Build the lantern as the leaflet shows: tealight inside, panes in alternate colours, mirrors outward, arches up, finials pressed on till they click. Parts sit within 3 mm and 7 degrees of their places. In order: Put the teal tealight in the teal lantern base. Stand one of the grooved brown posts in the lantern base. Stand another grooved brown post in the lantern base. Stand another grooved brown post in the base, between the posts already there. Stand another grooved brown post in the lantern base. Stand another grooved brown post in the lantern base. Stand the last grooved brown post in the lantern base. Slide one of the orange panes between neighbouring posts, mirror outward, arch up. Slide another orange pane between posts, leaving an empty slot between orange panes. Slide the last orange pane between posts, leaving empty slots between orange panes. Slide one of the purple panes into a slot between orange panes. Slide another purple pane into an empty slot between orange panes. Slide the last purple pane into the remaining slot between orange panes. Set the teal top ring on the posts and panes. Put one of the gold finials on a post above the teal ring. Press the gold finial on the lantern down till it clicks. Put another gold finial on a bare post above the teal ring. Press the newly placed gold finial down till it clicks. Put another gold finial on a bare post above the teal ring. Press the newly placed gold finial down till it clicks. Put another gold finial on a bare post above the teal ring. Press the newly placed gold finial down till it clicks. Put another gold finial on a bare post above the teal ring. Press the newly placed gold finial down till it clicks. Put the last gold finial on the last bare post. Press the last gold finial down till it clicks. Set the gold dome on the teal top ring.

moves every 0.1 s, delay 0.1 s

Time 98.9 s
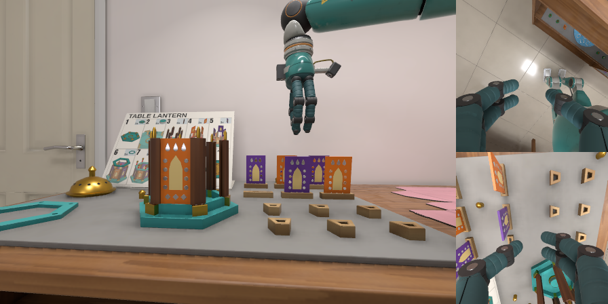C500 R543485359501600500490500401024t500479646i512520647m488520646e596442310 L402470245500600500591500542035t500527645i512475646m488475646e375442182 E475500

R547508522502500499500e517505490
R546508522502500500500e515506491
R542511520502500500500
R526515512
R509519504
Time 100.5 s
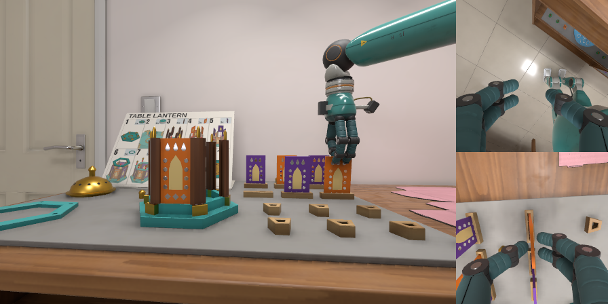C500 R565502369501600505490505401011t500487644i512514646m488515645e607448305 L402470245500600500591500542035t500527645i512475646m488475646e375442182 E475500

Rt500496501
Rt500503501i500497501m500498501
Ri500496500m500496500
Ri500495500m500496500
Rt500505500i500494500m500495500
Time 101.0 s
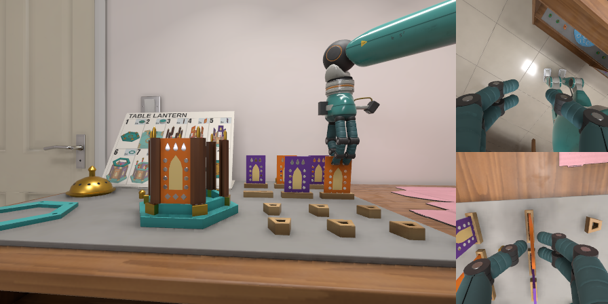C500 R565502369501600505490505401011t500486646i512514647m488514646e607448305 L402470245500600500591500542035t500527645i512475646m488475646e375442182 E475500

Rt500505500i500495500m500496500
Rt500505500i500495500m500495500
Rt500505500i500494500m500495500
Rt500501500i500499500m500495500
Rt500505498i500496498m500497499
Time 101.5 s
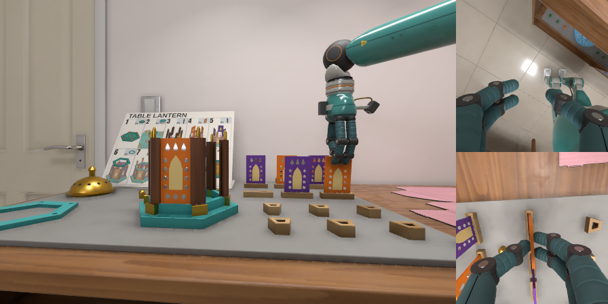C500 R565502369501600505490505401001t500490646i512509648m488509647e607448305 L402470245500600500591500542035t500527645i512475646m488475646e375442182 E475500

Rt500515492i500489494m500490495
Rt500524486i500482491m500484491
Rt500526484i500480490m500481490
R500499500t500525485
R500491500
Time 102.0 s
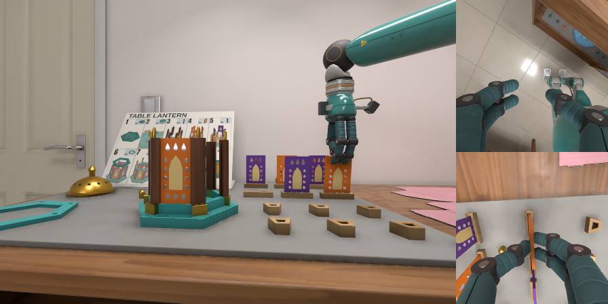C500 R565502369501600505490505401000t500492645i512507646m488507646e607448305 L402470245500600500591500542035t500527645i512475646m488475646e375442182 E475500

R499482499500499500500
R493475496500494500500
R485471493500487499500
R476474488500478498500
R468479483499471498500e489490505
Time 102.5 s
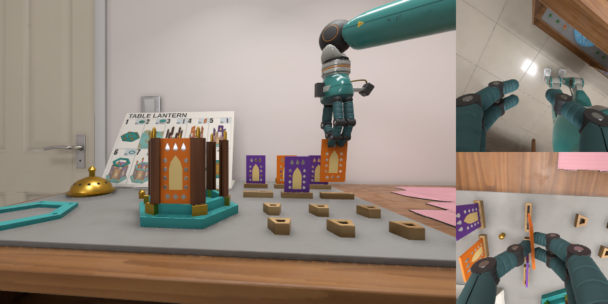C500 R559489366501600506510505401000t500493645i512507646m488507646e604445306 L402470245500600500591500542035t500527645i512475646m488475646e375442182 E475500

R464481481498468498500e486489506
R464481482499468498500
R464482483499469498500
R463481484498468498500
R463481487498468498500
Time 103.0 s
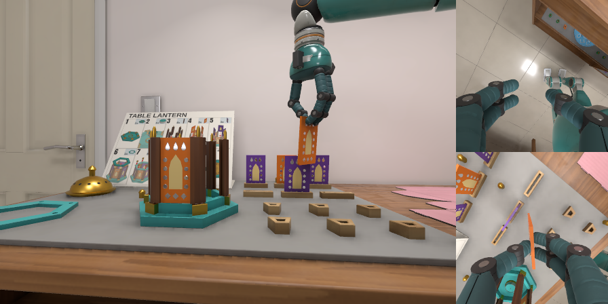C500 R539478356502600504565502424000t500493645i512507646m488507646e595440310 L402470245500600500591500542035t500527645i512475646m488475646e375442182 E475500

R463481489498468498500
R462482490498468498500
R461482493498469499500e468489509
R461481495498468499500e464487508
R460481496498468498500e461485505
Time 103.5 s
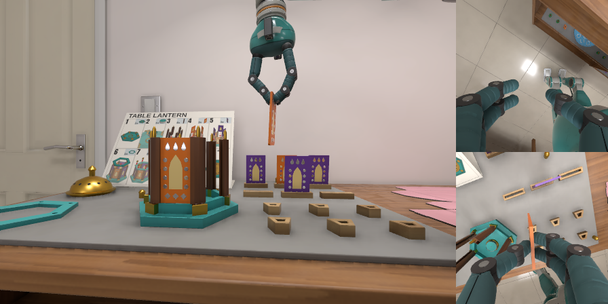C500 R518468351504600502597497476000t500493645i512507646m488507646e577434315 L402470245500600500591500542035t500527645i512475646m488475646e375442182 E475500

R460482498499468499500e461483501
R460482499499468499500e458482498
R462483499498470499500e458486497
R465485499498472499500e460489496
R476497500499480499500e475493496
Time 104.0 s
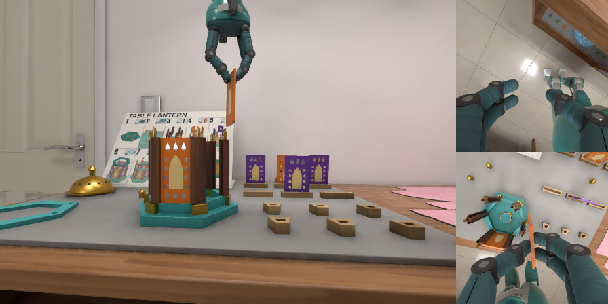C500 R498458351505600501594495533000t500493645i512507646m488507646e555426315 L402470245500600500591500542035t500527645i512475646m488475646e375442182 E475500

R488509500500490500500
R497510500500496500500
R500506501
hold
hold
